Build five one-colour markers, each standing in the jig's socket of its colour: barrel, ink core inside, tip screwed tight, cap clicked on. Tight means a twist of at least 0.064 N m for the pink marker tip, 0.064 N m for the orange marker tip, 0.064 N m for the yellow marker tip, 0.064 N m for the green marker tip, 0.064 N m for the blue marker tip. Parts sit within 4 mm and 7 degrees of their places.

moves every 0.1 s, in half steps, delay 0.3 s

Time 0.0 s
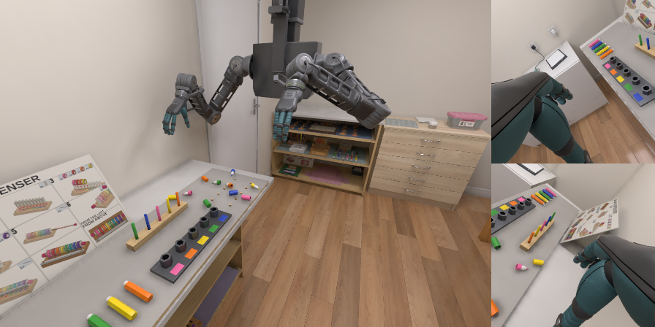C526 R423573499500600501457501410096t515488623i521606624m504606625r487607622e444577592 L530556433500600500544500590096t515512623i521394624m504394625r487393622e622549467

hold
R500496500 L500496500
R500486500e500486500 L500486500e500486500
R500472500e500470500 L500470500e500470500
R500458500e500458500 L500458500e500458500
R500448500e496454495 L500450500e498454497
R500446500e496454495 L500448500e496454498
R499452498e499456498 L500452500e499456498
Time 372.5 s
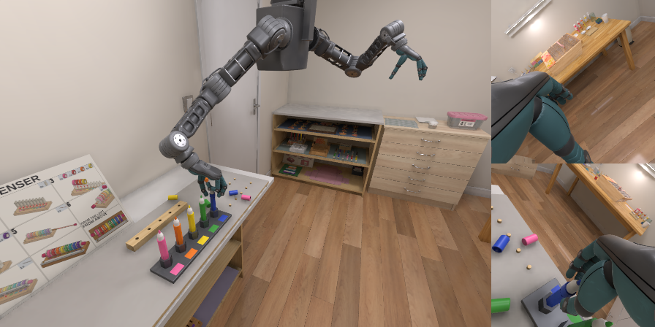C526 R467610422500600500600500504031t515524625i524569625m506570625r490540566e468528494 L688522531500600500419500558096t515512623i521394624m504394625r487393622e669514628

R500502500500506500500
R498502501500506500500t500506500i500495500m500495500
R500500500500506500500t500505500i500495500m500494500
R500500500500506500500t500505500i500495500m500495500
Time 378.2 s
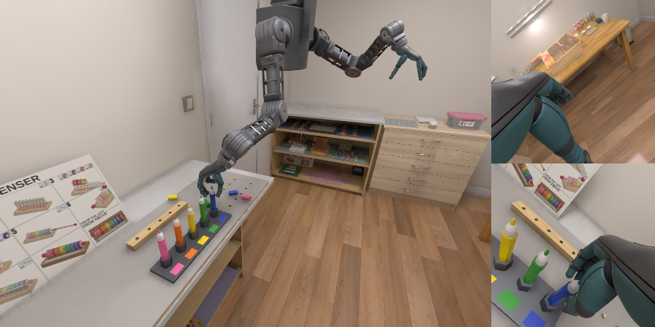C526 R467610422500600501400500507030t515524624i524569625m507570625r490540566e529556507 L688522531500600500419500558096t515512623i521394624m504394625r487393622e669514628

R496500502499408498500
R498500501499406498500
R499500498499402498500e369452551
R496500500497402499500
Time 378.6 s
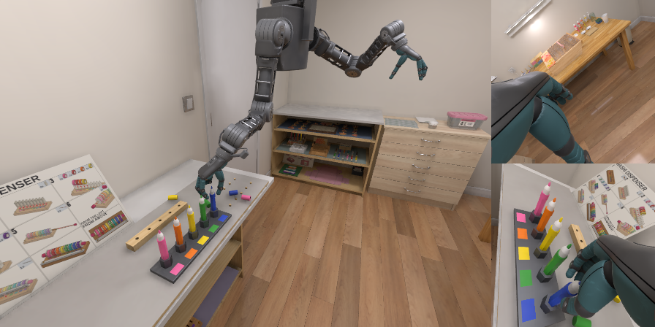C526 R467610422499600500418500442030t515524624i524569625m507570625r490540566e509556526 L688522532499600500419500558096t515512623i521394624m504394625r487393622e669514628

R496500500499408498500
R497500499499416498500
R496498497499420498500e401430474
R495498498499418498500e423440459
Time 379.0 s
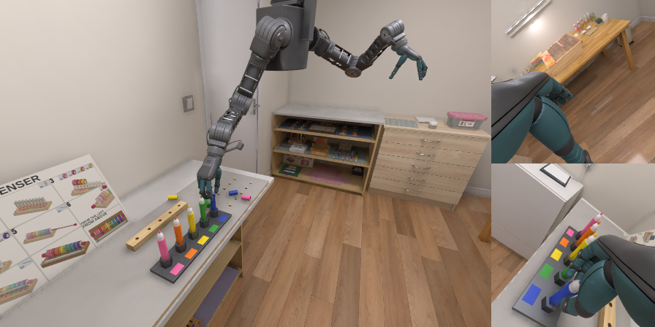C526 R467611422499600500474500404030t515524624i524569625m507570625r490540566e483544533 L688522532499600500419500559096t515512623i521394624m504394625r487393622e669514628

R496498497499414498500
R496498497500410500500e465468437
R496496497499412498500
R500496496499418498500
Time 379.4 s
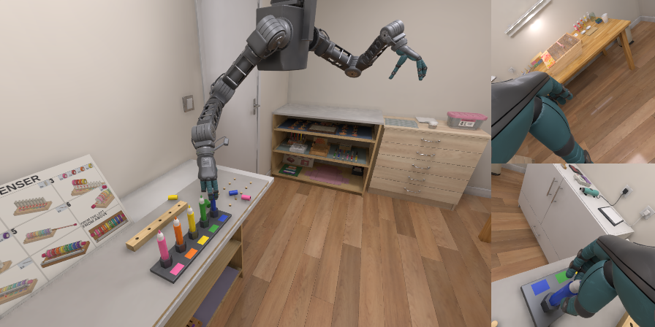C526 R467611422499600500531501405030t515524624i524569625m507570625r490540566e466532527 L688522532500600500419500558096t515512623i521394624m504394625r487393622e669515628

R498498496498430501500
R499498498498456501500
hold
hold
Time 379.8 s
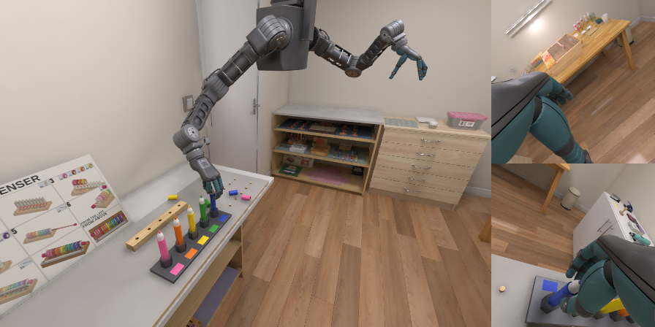C526 R467610422500600500579500439030t515524624i524569625m507570625r490540566e464529513 L688522532500600500419500558096t515512623i521394624m504394625r487393622e669514628

hold
R501502497502502499500t500504500i499496500m500496500
R503504496502504499500
R503502496502506499500t500504500i500496500m500496500
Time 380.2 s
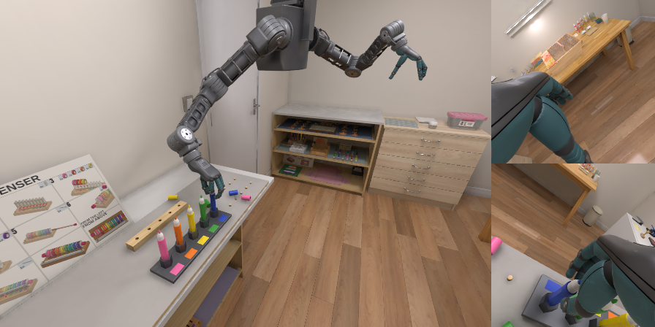C526 R467610422499600500586500450030t515524624i524569625m507570625r490540566e464529511 L688522532500600500419500558096t515512623i521394624m504394625r487393622e669514628

R500500500500506500500t500504500i500496500m500495500
R498500501500506500500t500504500i500496500
R500500500500510500500t500504500i500496500m500495500
R500500500500524500500t500499500i500496500m500495500
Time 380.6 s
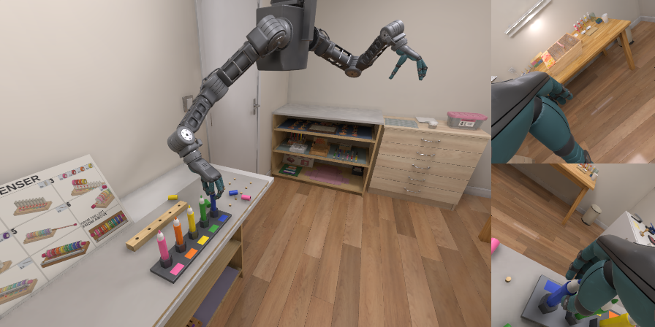C526 R467611422500600501585500447022t515528624i524565625m507565625r490540566e464529511 L688522532500600500419500558096t515512623i521394624m504394625r487393622e669514628

R500500500500542500500i500501500m500498500
R501502502500564500500t501512497i499496499m499496498r500500499
R500502500502582499500t503525492i498491497m499493496r500500497e514516566
R499502503502588499500t504530488i498486495m499488494
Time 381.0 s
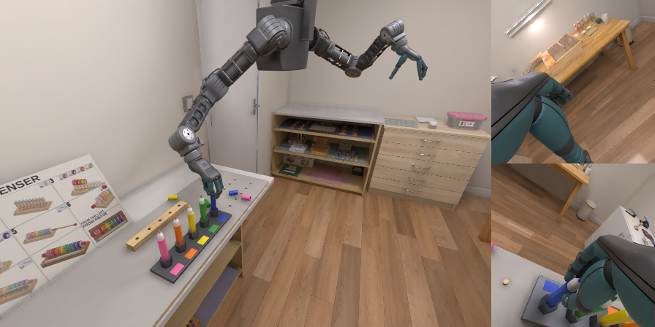C526 R467611422500600501578500437017t514529625i524561625m507560626r490540566e464530516 L688522531500600500419500558096t515512623i521394624m504394625r487393622e669514628

R502500499500586500500t504527489r500500497e533530555
R501500497500584500500t505527489i497484494m500487494r500500497
R501500497499588498500i497484494e591570536
R499500498500590500500r500500497
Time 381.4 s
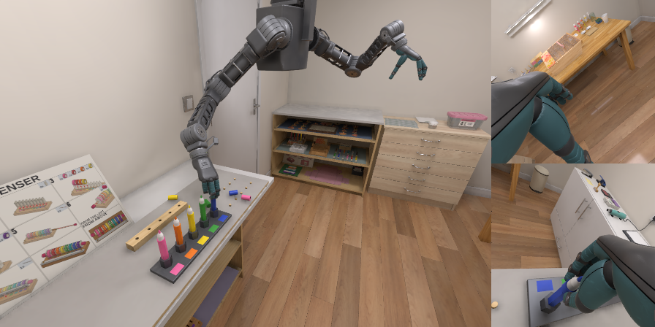C526 R467611422500600501533501406012t514534623i524562625m506560625r490540563e468533528 L688522532500600500419500558096t515512623i521394624m504394625r487393622e669514628

R502500499500594500500
R500500500502602499500r500501497
R500500500502612499500
R502502499503616501500
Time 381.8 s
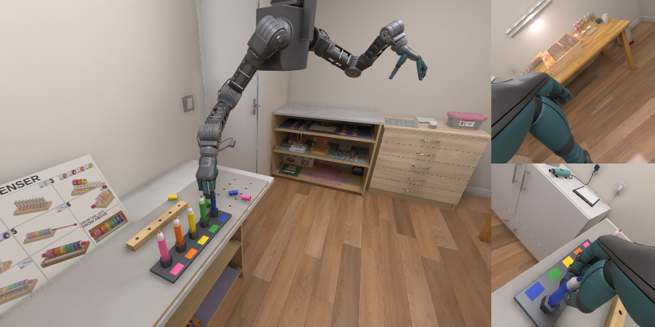C526 R467611422501600500472500404012t513533624i524561625m507559625r490540560e489548533 L688522532500600500419500558096t515512623i521394624m504394625r487393622e669514628

R502502499503614501500t506527489r500501498
R500502500504614498500e589506398
R500502500504614498500
R502502499504616498500
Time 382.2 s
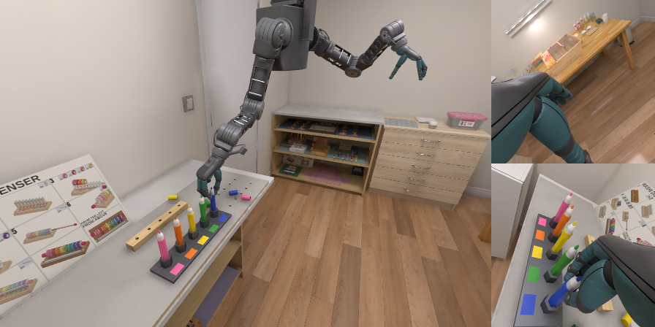C526 R467611422500600499413500451012t513533624i525561625m507559625r490541557e517557520 L688522532500600500419500558096t515512623i521394624m504394625r487393622e669514628

R504500500502616499500
R503500501502614499500t507527488r500501500
R502502499504614498500
R502500499503614496500
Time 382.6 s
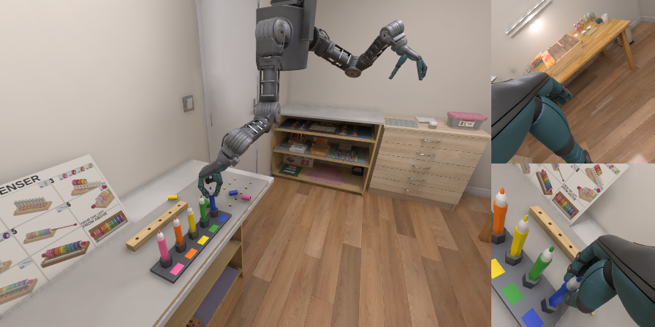C526 R467611422500600499404501528012t513533624i525561625m507559625r490542556e528554497 L688522532500600500419500558096t515512623i521394624m504394625r487393622e669514628

R504500498503604496500
R504500500501576497500
R504500498501552497500
R503500501501540497500t509527489
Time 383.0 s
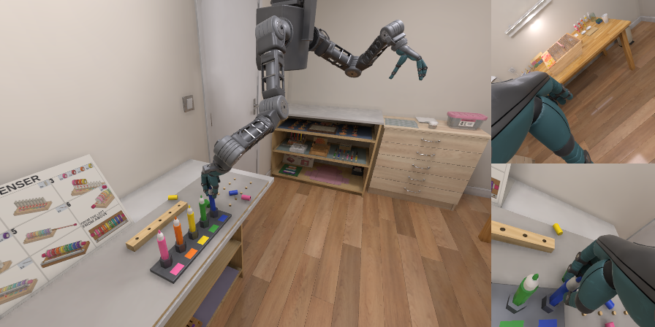C526 R467611422499600499453500588012t514533624i525561625m507559625r490543556e526543474 L688522531500600500419500558096t515512623i521394624m504394625r487393622e669514628

R501500497501538497500
R502500499499538498500
R500498500499532498500t511528488m498486493
R500498500499520498500
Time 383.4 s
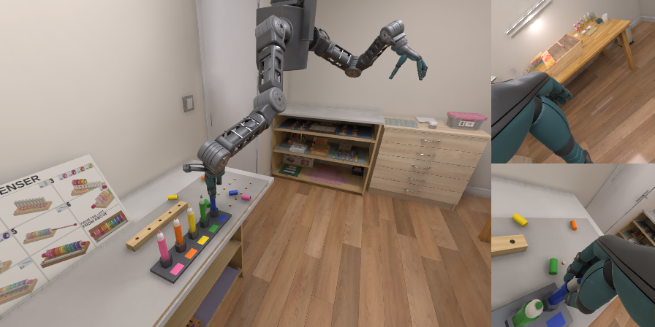C526 R467611422499600500488500599012t511533624i524560625m507560625r490543556e521537467 L688522532500600500419500558096t515512623i521394624m504394625r487393622e669514628

hold
Rt512528488i496485494m500488494
hold
hold
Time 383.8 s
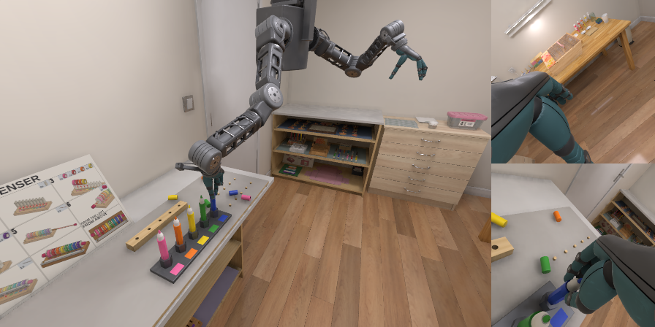C526 R467611422500600500507500600011t511533623i524560625m505558624r490543556e518535465 L688522532500600500419500558096t515512623i521394624m504394625r487393622e669514628

R497500499500508500500
R497500499500516500500
R497498499500520500500
R497498499500520500500
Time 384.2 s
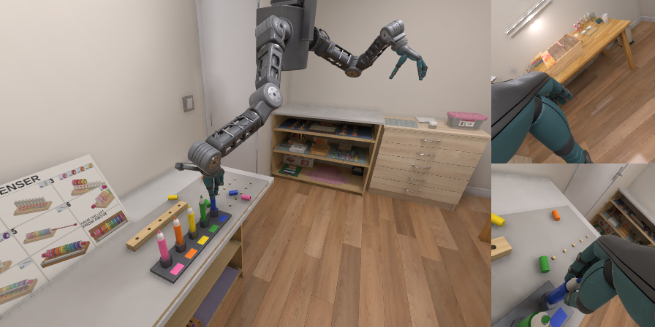C526 R468611422500600500507500600011t513533624i523561625m507558624r490543556e518535464 L688522532500600500419500558096t515512623i521394624m504394625r487393622e669514628

Rt513529488m499489495
hold
hold
R498500501498504501500t507515495i499492497m499494497
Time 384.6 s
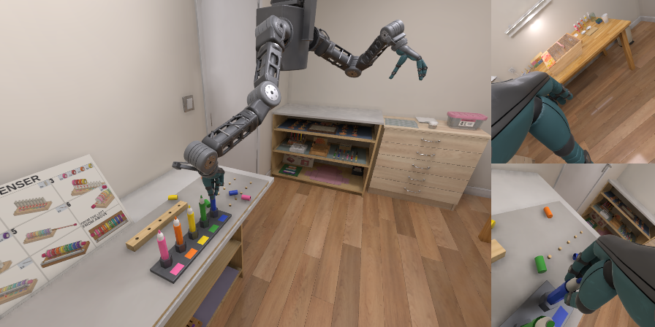C526 R468611422500600500520500598011t512533624i523560625m507558624r490543556e515533463 L688522532500600500419500558096t515512623i521394624m504394625r487393622e669514628

R498500501498506501500t500499500i500499500m500499500
R498500501500508500500t500498500i500502500m500502500
R497498499500506500500t501496500i499504500m500504500
R497490499t503491500i500511500m500512500r500499502
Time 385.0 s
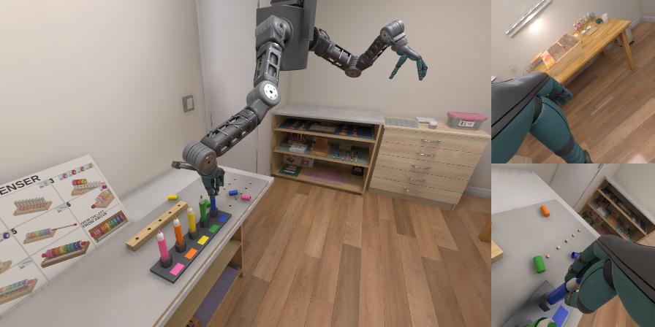C526 R468611422500600500522500598012t511532624i523561625m507558624r490543556e516533463 L688522531500600500419500558096t515512623i521394624m504394625r487393622e669514628

R500478500t504490500i500512500m500513500r500498506e519496493
R502460499500498500500t503493500i501506500m500509500r500497507e535490485
R502446499500496500500t502498500r500498506e544484481
R501442502r500499504e541482480
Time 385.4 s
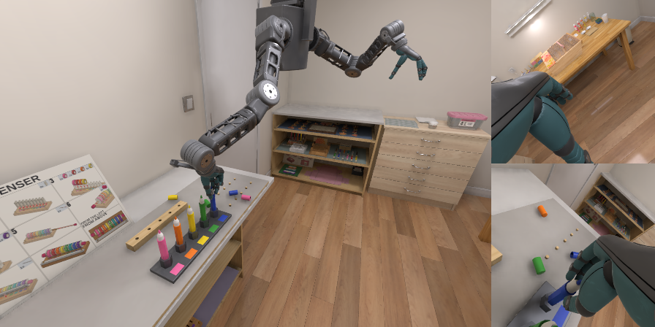C526 R467609422499600500525501597031t513524624i523571625m507569625r490542558e516533462 L688522532500600500419500558096t515512623i521394624m504394625r487393622e669514628

R501448502502496499500t500501501m500499501r500500503e535480481
R500458500e524482484
R500470500e517486490
R500484500
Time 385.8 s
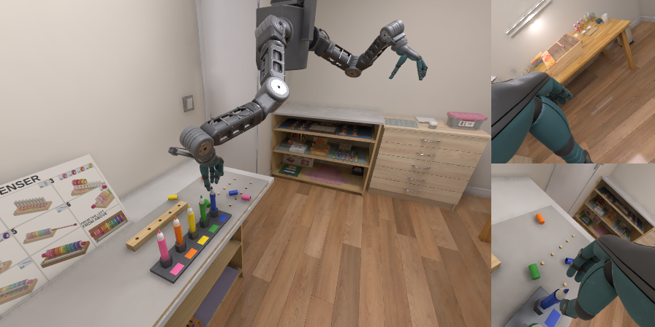C526 R467598422500600499522501597036t515521624i524572625m507572625r490540565e525529459 L688522532500600500419500558096t515512623i521394624m504394625r487393622e669514628

hold
hold
hold
Rt500499500i500502501m500500499
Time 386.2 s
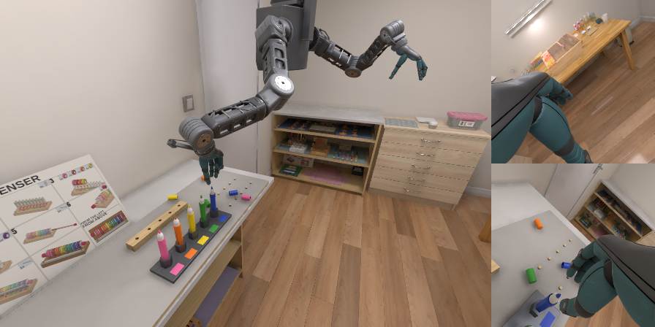C526 R467594422500600500522500598035t515522625i524572625m507571626r490540566e527527457 L688522532500600500419500558096t515512623i521394624m504394625r487393622e669514628

Rt500492501i498510502m499491495
Rt500480501i496522501m498478478
Rt500471499i494526499m499473459
Rt500474497i494523496m501483460
Ri495513497
Rm500500489
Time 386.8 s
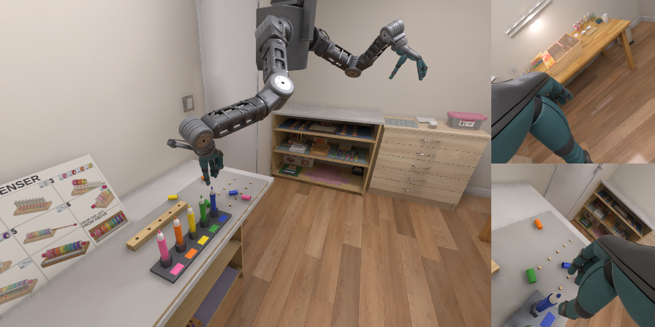C526 R467594422500600500522500598047t515509626i521588627m504554611r490540566e527527457 L688522531500600500419500558096t515512623i521394624m504394625r487393622e669514628

hold
Rm500500497
hold
R496498502500494500500t501517502i500488502
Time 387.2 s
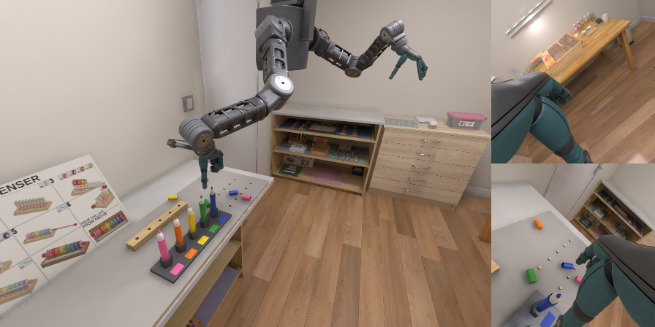C526 R467594422500600500522500598071t515488623i515606624m506543576r490540566e527527457 L688522531500600500419500558096t515512623i521394624m504394625r487393622e669514628

R494496505499484498500e513496498
R488492508498472496500t500515501i500485501e523490493
R484486512499460494500t500510500i500488500e530488492
R476482516500446491500t500511500i500489500e534494497
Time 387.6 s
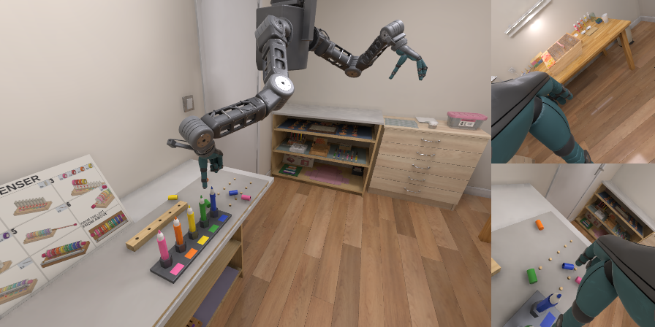C526 R467593423500600500517500599054t515500625i515596626m506543575r490540566e528527457 L688522532500600500419500558096t515512623i521394624m504394625r487393622e669514628

R472480520502434490500t500513500i500489500e536506510
R469478519502426490500t500511500i500488500e533522522
R467480523504424489500t500504500i500493500e528530531
R467484520506424490500t500505499i500492499m500500499
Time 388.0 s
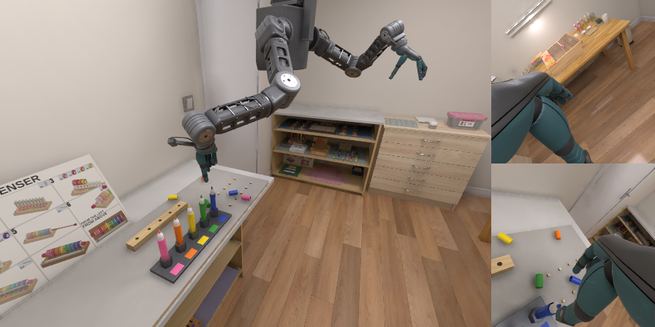C526 R463590426507600501481501598034t515514625i515582626m506543575r490540566e534526457 L688522531500600500419500558096t515512623i521394624m504394625r487393622e669514628

R467486520507422492500t500502500i500496500m500501500
R469488519509422491500t500503499i500495499
R469492519510422493500t501514497i502486497m500500498r500500498
R469494519511424495500t500505499i500495499m501500500r500501500
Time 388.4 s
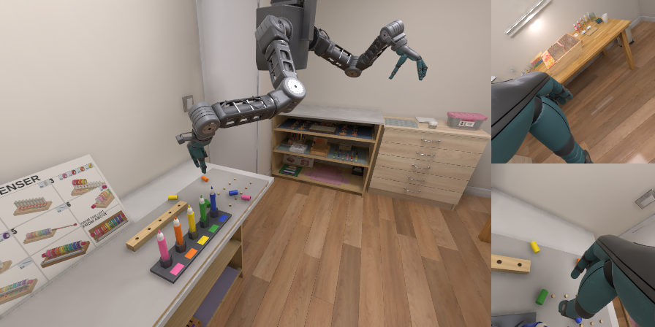C526 R456586430511599510433500574021t515521624i515572625m506543574r490540566e540533464 L688522531500600500419500558096t515512623i521394624m504394625r487393622e669514628

R470496521511424495500t501511498i501490498m500500498r500501498
R472496520512422497500t499493502i498508502m500500502r500500502
R472498520513422498500
R475504521512422501500
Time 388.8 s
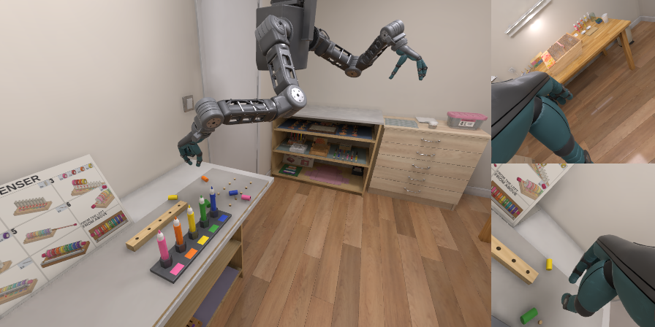C526 R449585435507597523404500529009t516530623i516563624m506543573r490541565e542540473 L688522532500600500419500558096t515512623i521394624m504394625r487393622e669514628

R473506522512424503500
R474510524512424506500i500501500
R473514526512424506500
R472520529510424506500
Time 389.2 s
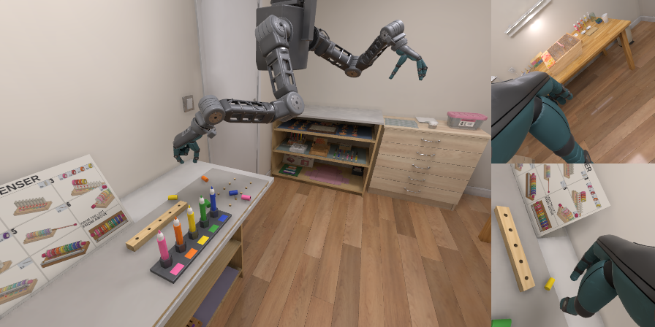C526 R443585439492595532403500474019t515523625i515571625m506543575r490540566e543547485 L688522531500600500419500558096t515512623i521394624m504394625r487393622e669514628

R471528527508424507500
R471538527506426508500e467524584
R472552529506430508500e477514564
R473564526504434509500e479508550
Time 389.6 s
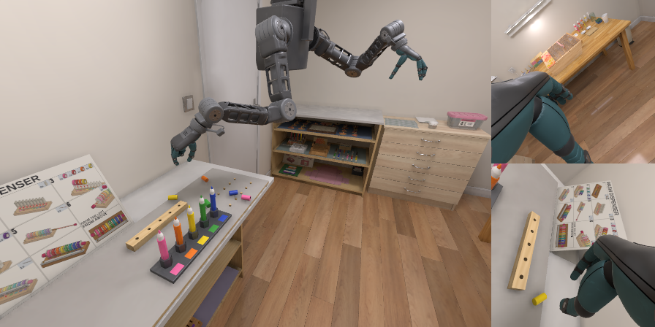C526 R436588444471591529430500428020t515523625i515571625m506543575r490540566e537555504 L688522531500600500419500558096t515512623i521394624m504394625r487393622e669514628

R470576530503438510500e471506547
R471582527502446508500e466506541
R475580523502454508500e463504533
R480572518499462507500e465502524
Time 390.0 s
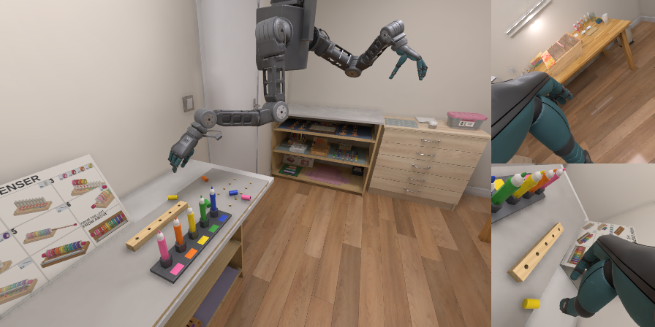C526 R430601450454588515470501404020t515523625i515571625m506543575r490540566e532557515 L688522531499600500419500558096t515512623i521394624m504394625r487393622e669514628

R485564516498470505500e470500512
R489552510499478503500e479500497
R494538505501488502500e490500485
R496524502501494502500e499500483
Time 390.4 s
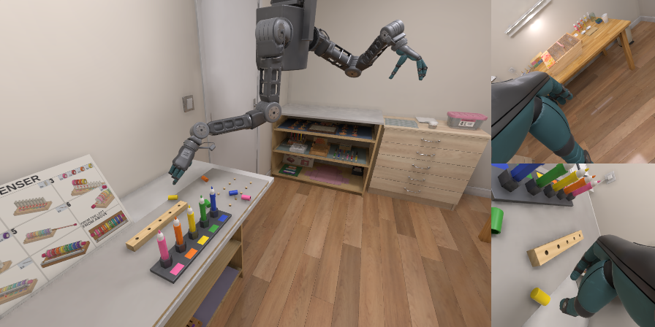C526 R425616454448585501498500400020t515523625i515571625m506543575r490540566e525558520 L688522532500600500419500558096t515512623i521394624m504394625r487393622e669514628

R500512500e501500488
Re500500496
R500500500
hold
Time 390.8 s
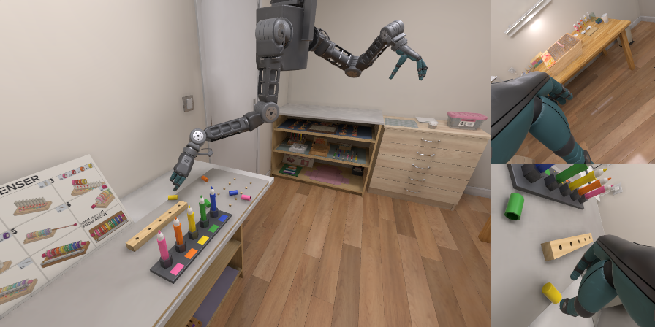C526 R424621455447585499504501400020t515523625i515571625m506543575r490540566e523558518 L688522532500600500419500558096t515512623i521394624m504394625r487393622e669514628

R497508499
R488522494498498501500
R480538492498496501500
R477550493499496503500
R484550494e466496490
